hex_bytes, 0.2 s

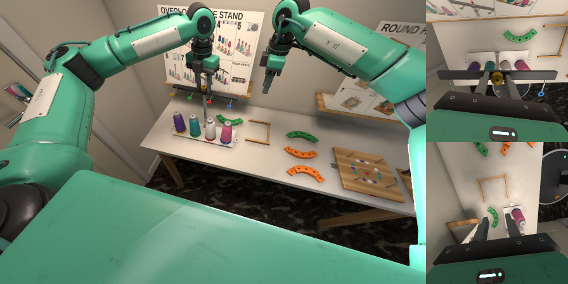R 201 316 487, -1 100 0, -26 -1 -96, 39. L -37 335 511, -1 100 -1, 88 0 -47, 35. Base. Camera 584, 0 81 58, 100 0 0

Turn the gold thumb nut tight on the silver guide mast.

800800800800800800A628058048077EE80E301ADB800800800
